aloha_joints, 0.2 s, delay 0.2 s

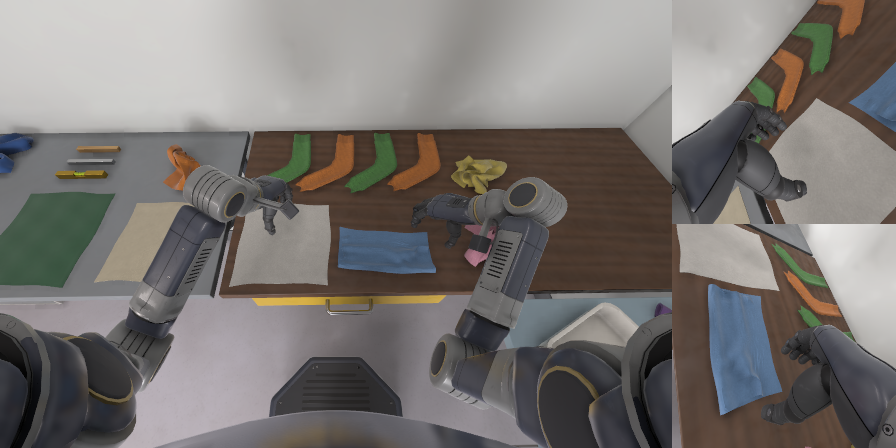R joints 9 16 14 104 32 -103 -60, 439 -231 904, 0 0 -100, 67 74 0, 74, tips 15 2 125, 21 91 125, 4 91 125, -13 91 122, -27 93 108. L joints 48 30 -68 113 22 -85 16, 467 132 942, 0 0 -100, -96 28 0, 74, tips 15 -2 124, 21 -91 125, 4 -91 126, -13 -92 121, -27 -93 108. Torso joints 623. Base. Head 0 57. Camera 103 0 1470, 54 0 -84, 0 -100 0
[0.842, 0.524, -1.183, 1.977, 0.379, -1.489, 0.273, 0.77, 0.015, -0.002, 0.124, 0.021, -0.091, 0.125, 0.004, -0.091, 0.126, -0.013, -0.092, 0.121, -0.027, -0.093, 0.108, 0.162, 0.274, 0.253, 1.811, 0.556, -1.801, -1.042, 0.77, 0.015, 0.002, 0.125, 0.021, 0.091, 0.125, 0.004, 0.091, 0.125, -0.013, 0.091, 0.122, -0.027, 0.093, 0.108, 0.623, 0.000, 0.000, 0.000, -0.001, 1.001]

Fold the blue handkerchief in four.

[0.979, 0.504, -1.156, 1.977, 0.453, -1.481, 0.132, 0.77, 0.015, -0.002, 0.124, 0.021, -0.091, 0.125, 0.004, -0.092, 0.125, -0.013, -0.092, 0.121, -0.027, -0.093, 0.108, 0.176, 0.348, 0.218, 1.734, 0.607, -1.915, -1.200, 0.77, 0.015, 0.002, 0.125, 0.021, 0.091, 0.125, 0.004, 0.091, 0.125, -0.012, 0.092, 0.122, -0.027, 0.094, 0.108, 0.623, 0.000, 0.000, 0.000, -0.001, 1.001]
